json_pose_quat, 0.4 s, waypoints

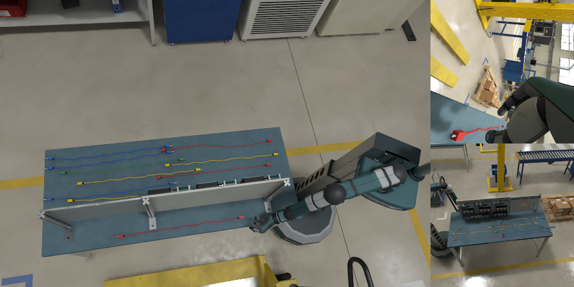R 449 -494 963, -4 -80 -60, 100 -5 1, 17, tips 15 24 124, 15 69 125, 7 44 74. Base. Camera 847 -782 2802, -38 -4 -92, -38 92 11
{"arm": {"position": [0.449, -0.494, 0.963], "rotation": [0.311, 0.648, 0.615, -0.324], "gripper": 0.017, "thumb": [0.015, 0.024, 0.124], "index": [0.015, 0.069, 0.125], "middle": [0.007, 0.044, 0.074]}, "base": [0.000, 0.000, 0.000]}

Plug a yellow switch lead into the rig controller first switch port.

{"arm": {"position": [0.431, -0.547, 0.905], "rotation": [0.225, 0.645, 0.642, -0.350], "gripper": 0.018, "thumb": [0.016, 0.025, 0.124], "middle": [0.007, 0.043, 0.074]}}
